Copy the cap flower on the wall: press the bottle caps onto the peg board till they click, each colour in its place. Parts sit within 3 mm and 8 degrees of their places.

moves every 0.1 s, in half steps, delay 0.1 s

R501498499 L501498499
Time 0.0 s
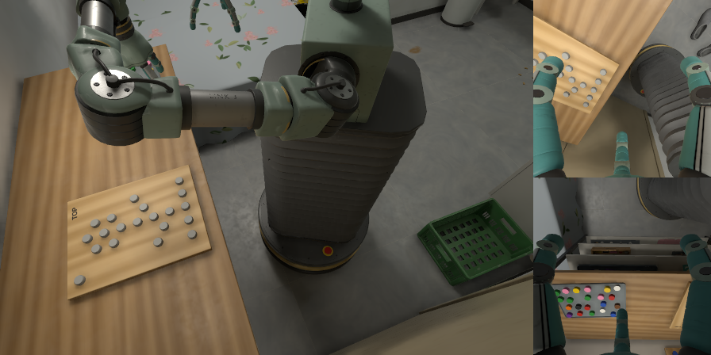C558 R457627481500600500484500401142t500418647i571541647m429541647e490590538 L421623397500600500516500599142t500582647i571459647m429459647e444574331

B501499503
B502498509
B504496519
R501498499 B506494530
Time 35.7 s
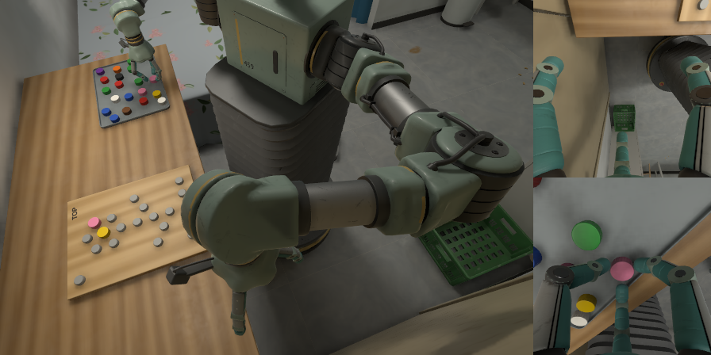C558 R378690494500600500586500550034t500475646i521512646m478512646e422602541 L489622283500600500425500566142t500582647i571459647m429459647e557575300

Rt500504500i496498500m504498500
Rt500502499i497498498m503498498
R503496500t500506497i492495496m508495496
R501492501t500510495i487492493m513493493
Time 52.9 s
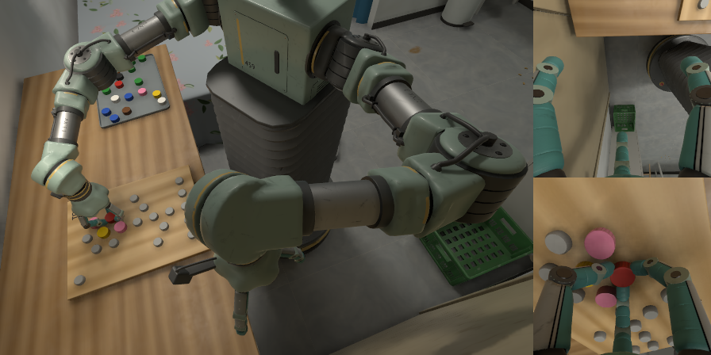C558 R379689340499600499564501577023t500482644i517510644m483511644e386613408 L490622283500600500425500566142t500582647i571459647m429459647e557575300

R501504507t500498500i500500501m499500500
R501500507t500498500i501501500m498500500
R501494504t500497500i502502500m498501500
R501488504t500500499i500501500m501500500
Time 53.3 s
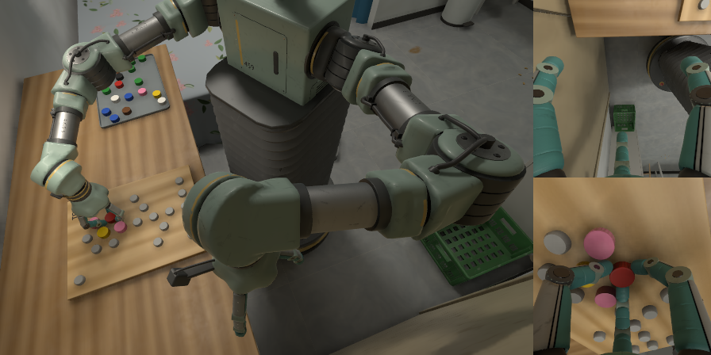C558 R379689340500600500564500577028t500478644i518510645m481512645e386613409 L490623282500600500425500566142t500582647i571459647m429459647e557575300

R501470507t500499500i501501500m499501500
R498450513
R487436542
R475436576500498500500t500499501i503501501m498501501
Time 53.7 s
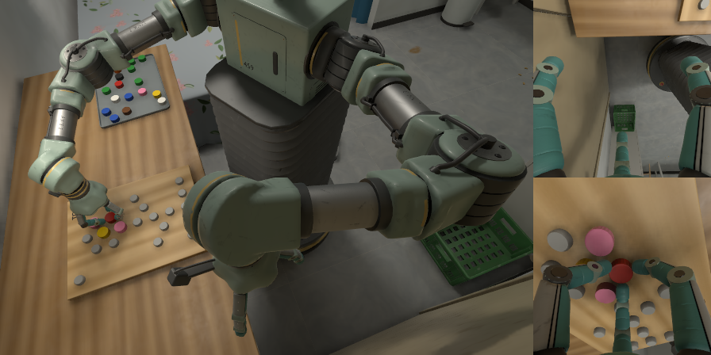C558 R379684341500600500564500577031t500477644i520512645m479513645e384609411 L490622282500600500425500566142t500582647i571459647m429459647e557574300

R464450611500496500500t500497502i504502501m497501501
R458468630500492500500t500496502
R456484640501492499500i503502501
R454494641501492499500t500498501m498501501
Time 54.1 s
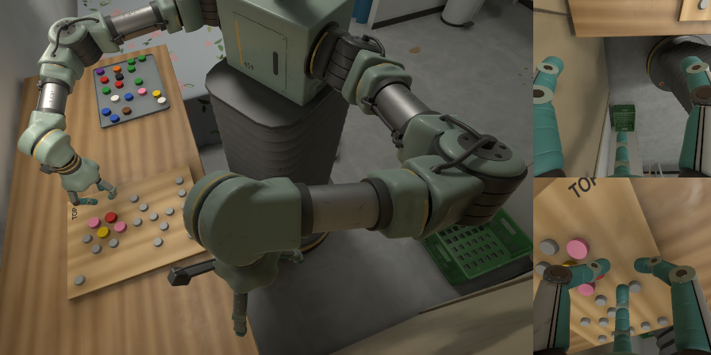C558 R374677358499600500562501578037t500474646i523513646m477514646e375603430 L490622282500600500425500566142t500582647i571459647m429459647e557574300

R454496641501492499500
R454498641500492500500t500499500
R454498641500492500500t500499500
R454498641500492500500
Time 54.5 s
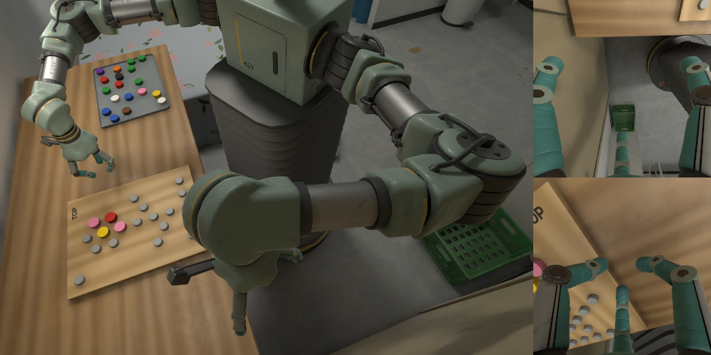C558 R366677381500600500558500581040t500472646i524514647m476514647e371602453 L490622282500600500425500566142t500582647i571459647m429459647e557575300

R454498641501492499500
R454498641501492499500
R454498641500492500500
R454498641500492500500
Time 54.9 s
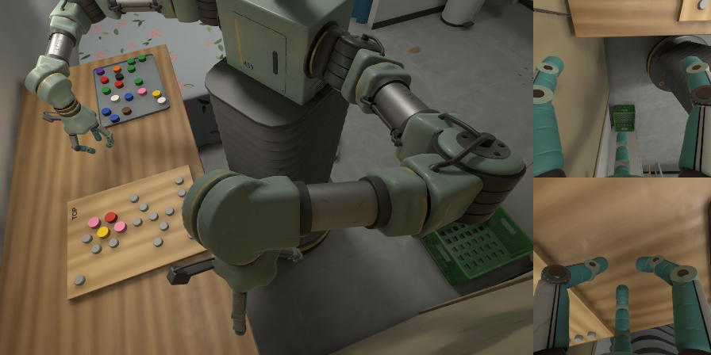C558 R358677404500600500555500584041t500472646i524514647m476514647e372601474 L490622283500600500425500566142t500582647i571459647m429459647e557575300

R454498641500492500500
R456496640500492500500
R456496640500492500500
R456496640500492500500
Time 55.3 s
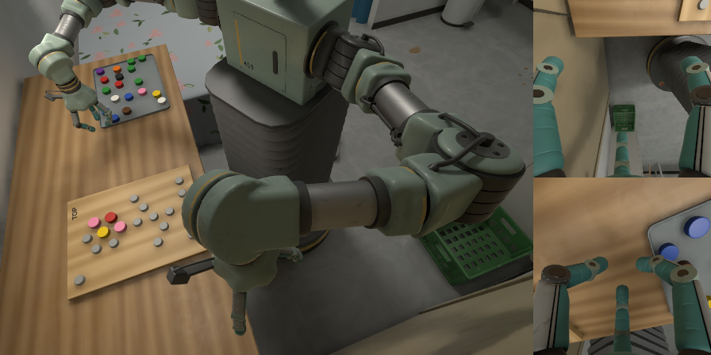C558 R351677427500600500551500586041t500472646i524514647m476514647e377602493 L490622283500600500425500566142t500582647i571459647m429459647e557575300

R456498640503492500500
R456498640503492500500
R455498639501492501500
R455498639500492500500
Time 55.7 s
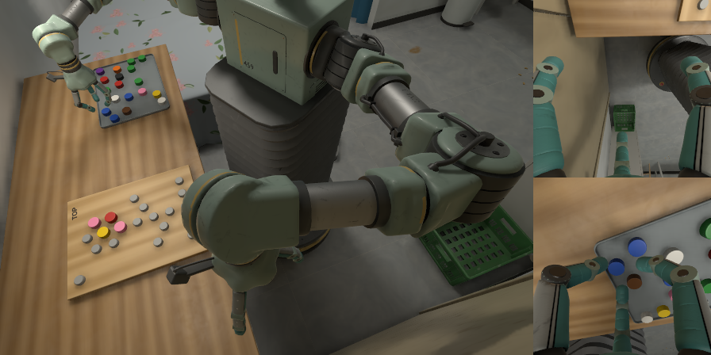C558 R343677450500600500547500588041t500472646i524514647m476514647e385602507 L490622283500600500425500566142t500582647i571459647m429459647e557575300

R456500637500492500500
R459506632500492500500
R467514608501492501500
R476520580
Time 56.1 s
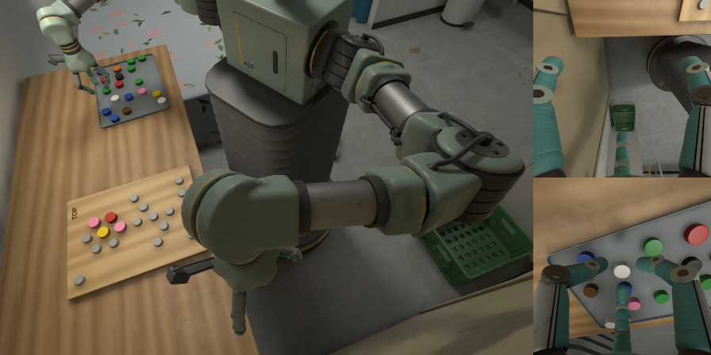C558 R336677469500600500543500590041t500472646i524514647m476514647e389603514 L490622283500600500425500566142t500582647i571459647m429459647e557575300

R487516545501496501500
hold
hold
hold
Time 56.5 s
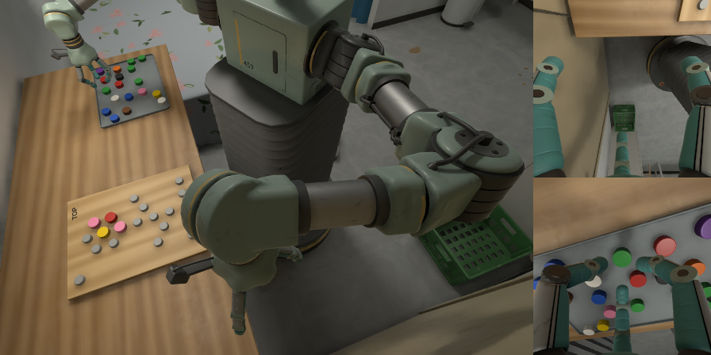C558 R333680480500600500541500591041t500472646i524514647m476514647e391603516 L489622283500600500425500566142t500582647i571459647m429459647e557575300

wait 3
R504496499
hold
hold
R504496499
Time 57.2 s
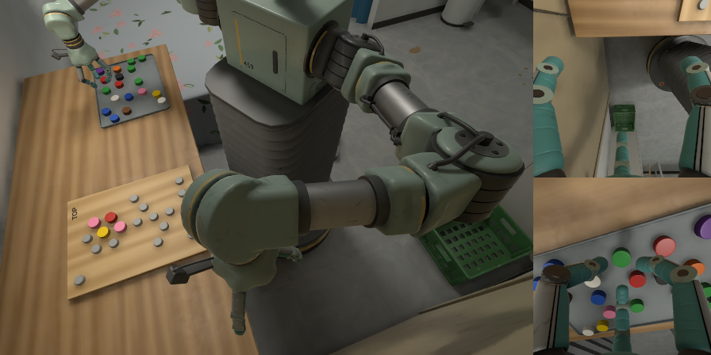C558 R333680479500600500541500591041t500472646i524514647m476514647e391603516 L489622283500600500425500566142t500582647i571459647m429459647e557575300

hold
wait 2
R503516500
R503534500
R501550501
